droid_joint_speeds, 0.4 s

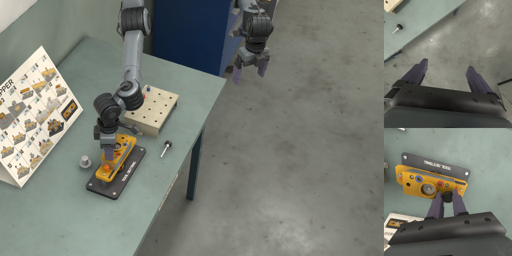R joints 35 6 33 49 58 -74 27, 500 -498 141, 0 0 -100, 91 -42 0, 24. L joints 20 -8 -27 90 6 -111 22, 490 29 293, 0 0 -100, 0 100 0, 94. Torso joints 711. Base. Camera 1588 -898 1461, -58 38 -72, 47 88 8

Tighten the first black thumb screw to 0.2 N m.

[0.00, 0.00, 0.00, 0.00, 0.00, 0.00, 0.00, 0.64, 0.00, 0.00, 0.00, 0.00, 0.00, 0.00, 0.00, 0.00, 0.000, 0.000, 0.000, 0.000]
